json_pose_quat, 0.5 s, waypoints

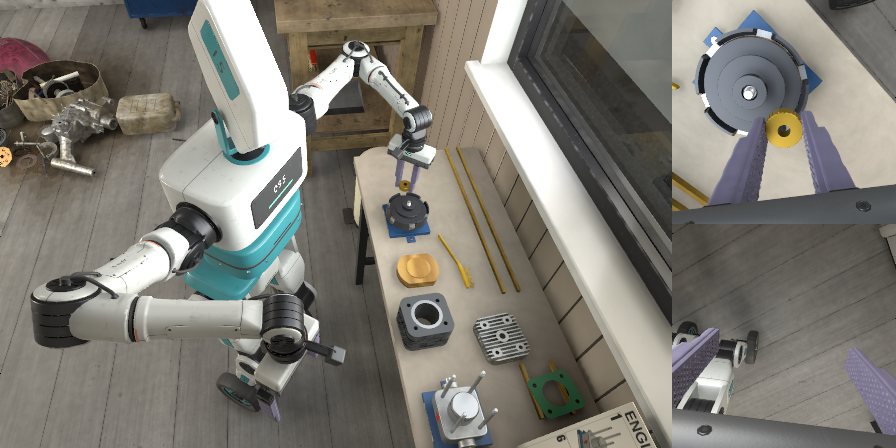R 382 -335 305, 0 0 -100, 0 -100 0, 128. L 321 408 125, 0 1 -100, -100 2 0, 34. Base. Camera 593 -576 1188, -29 55 -79, 88 47 1
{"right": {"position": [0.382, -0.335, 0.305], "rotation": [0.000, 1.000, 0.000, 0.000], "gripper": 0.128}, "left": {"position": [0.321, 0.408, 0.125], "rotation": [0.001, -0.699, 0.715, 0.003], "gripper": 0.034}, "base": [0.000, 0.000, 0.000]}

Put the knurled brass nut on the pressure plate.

{"right": {"position": [0.382, -0.336, 0.305]}, "left": {"position": [0.353, 0.375, 0.115], "rotation": [0.001, -0.699, 0.716, 0.000], "gripper": 0.000}, "base": [0.000, 0.000, -0.001]}
